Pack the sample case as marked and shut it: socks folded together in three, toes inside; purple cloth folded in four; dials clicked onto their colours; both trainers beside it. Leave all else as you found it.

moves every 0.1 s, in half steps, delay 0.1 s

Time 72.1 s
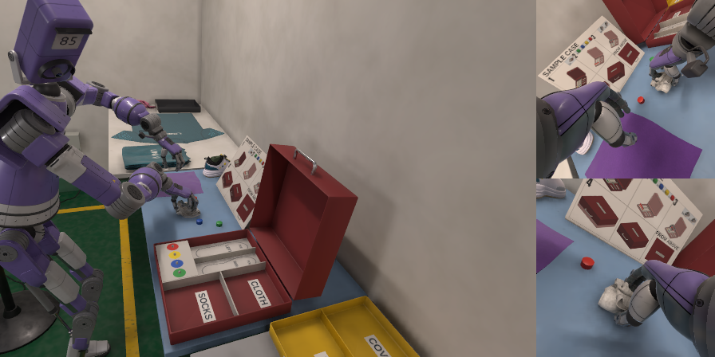C527 R432702559511599503597489521043t515519624i524577625m506577625r490540566e404647476 L408674601500600500402500521040t515481624i523425626m506426625r490459566e316604629

R504506498i500495500m500496501
R504506498t500504500i500495500m500496500
R504506498t500504500i500495500m500496500
R502506499t500504500i500495500m500496500
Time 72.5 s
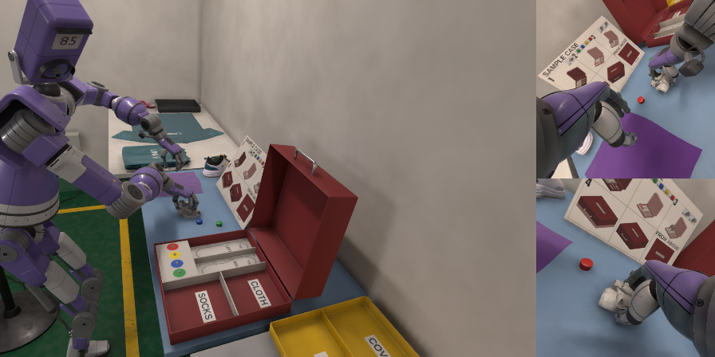C527 R433702559511599503597489521036t515522624i524573625m506573625r490540566e404647477 L408674601500600500402500521040t515481624i523425626m506426625r490459566e316604629

R502506499t500504500i500495500m500496501
R502506499t500505500i500494500m500496501
R502506499t500505500i499494500m500495500
R500506500t500505500i499493500m500495500
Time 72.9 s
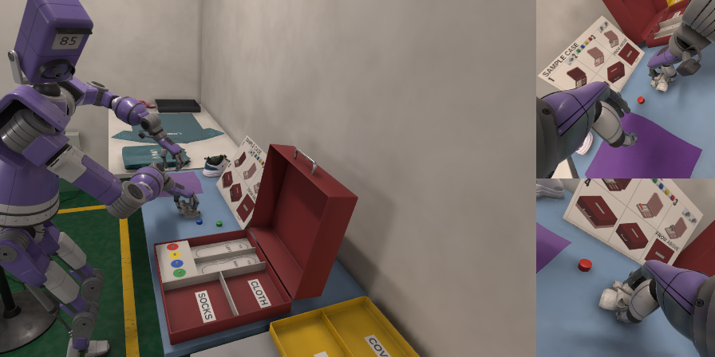C527 R434702559511599503597489521028t515526625i524568626m506569625r490540566e404647477 L408674601500600500402500521040t515481624i523425626m506426625r490459566e316604629

R500506500t500505500i499493500m500495500
Rt500506499i500492499m500495500
R499506498t501507499i500496499m500495500
R497506499m500494500
